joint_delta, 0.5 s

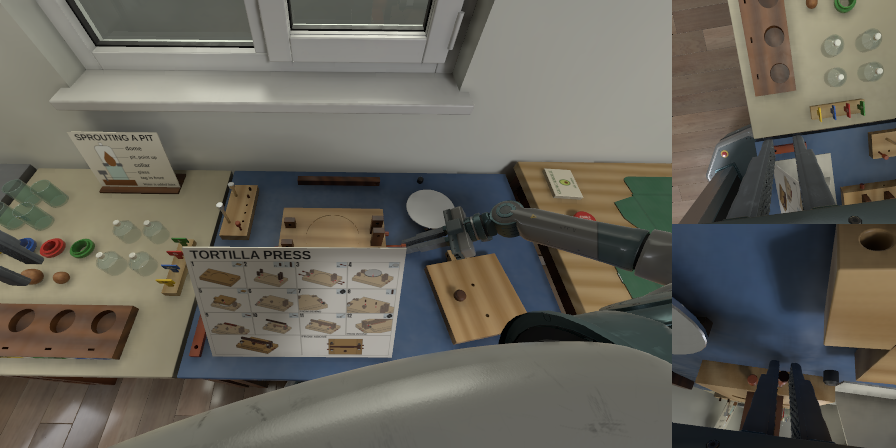R joints 10 66 -47 97 -53 39 -96, 448 -310 20, 22 79 -58, -96 27 0, 13. L joints 95 78 -83 134 99 -98 132, 404 389 348, 0 0 -100, 96 -26 0, 23. Torso joints 768. Base. Head -14 57. Camera 121 -17 740, 53 -13 -84, -25 -97 0

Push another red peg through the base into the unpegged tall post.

R513492488509479489525487 B500500500
